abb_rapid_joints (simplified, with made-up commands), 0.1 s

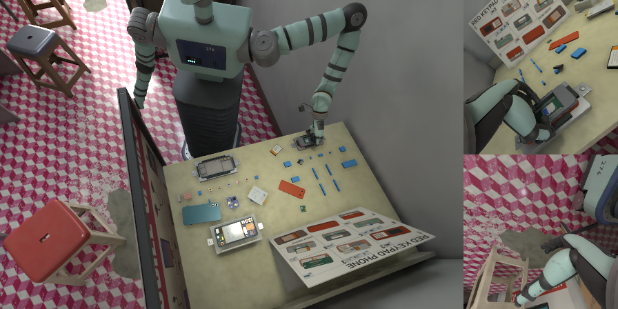R joints -11 18 7 38 -36 29 -106, 184 -492 468, 81 -51 -27, 3 50 -87, 81, tips 13 -10 103, 18 89 104, 3 90 105. L joints 74 131 -131 128 -22 -20 143, 228 517 841, 7 -12 -99, -89 -46 0, 15, tips 14 -20 89, 14 -60 90, 5 -36 62. Torso joints 230. Base. Camera 800 199 1759, -42 -2 -91, -17 98 6
T_ROB_R: MoveAbsJ [-10.9,18.3,7.4,37.8,-35.7,29.4,-105.8], v10, fine, tool0;
T_ROB_R: g_MoveTo 80.6;
T_ROB_R: Set_thumb [12.6,-10.3,103.3];
T_ROB_R: Set_index [17.8,89.0,104.3];
T_ROB_R: Set_middle [3.4,89.6,105.3];
T_ROB_L: MoveAbsJ [73.7,131.4,-130.9,128.0,-21.7,-19.5,143.4], v10, fine, tool0;
T_ROB_L: g_MoveTo 15.2;
T_ROB_L: Set_thumb [13.9,-20.1,89.1];
T_ROB_L: Set_index [14.2,-59.6,90.3];
T_ROB_L: Set_middle [5.2,-36.3,62.1];
Set_torso [229.6];
Set_base [0.0,0.0,0.0];

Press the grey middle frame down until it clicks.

T_ROB_R: MoveAbsJ [-11.5,18.2,7.2,39.1,-35.7,28.6,-105.2], v60, fine, tool0;
T_ROB_L: MoveAbsJ [77.4,129.7,-135.5,126.6,-23.9,-20.7,145.6], v200, fine, tool0;
T_ROB_L: g_MoveTo 15.8;
T_ROB_L: Set_thumb [13.5,-19.3,89.8];
T_ROB_L: Set_index [14.1,-59.1,91.3];
T_ROB_L: Set_middle [5.2,-37.0,61.8];
Set_base [-0.1,-0.1,0.0];
